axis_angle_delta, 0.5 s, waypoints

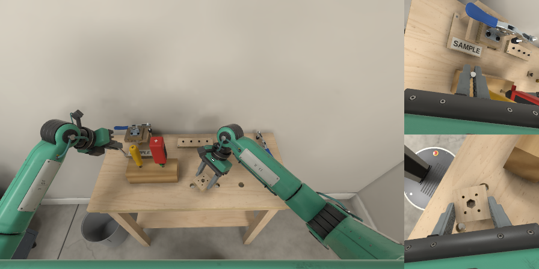R 481 -8 46, -33 40 -85, 77 64 0, 55. L 567 313 139, 41 -35 -84, 10 -90 43, 6. Base. Head 0 50. Camera 132 2 730, 64 0 -77, 0 -100 0

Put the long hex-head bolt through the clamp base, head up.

right position: 0.6 -4.6 -1.4; rotation: 0.02 0.06 1.00 39.1; gripper: 4.5
left position: 2.7 -10.0 6.0; rotation: -0.64 0.59 0.50 35.3; gripper: 0.0
base: -0.1 -0.1 0.0
